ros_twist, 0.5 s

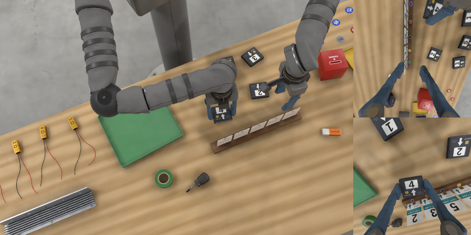R 491 -84 64, 5 -1 -100, 40 92 1, 64. L 595 84 161, -1 0 -100, -95 31 0, 46. Camera 889 -385 1257, -36 12 -92, 53 84 -10

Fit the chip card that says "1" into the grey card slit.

right_twist: {linear: {x: -0.032, y: 0.024, z: 0.073}, angular: {x: -0.06, y: -0.24, z: 0.66}}
right_gripper: {position: 0.054}
left_twist: {linear: {x: 0.021, y: -0.043, z: -0.059}, angular: {x: 0.00, y: 0.00, z: 0.17}}
left_gripper: {position: 0.046}
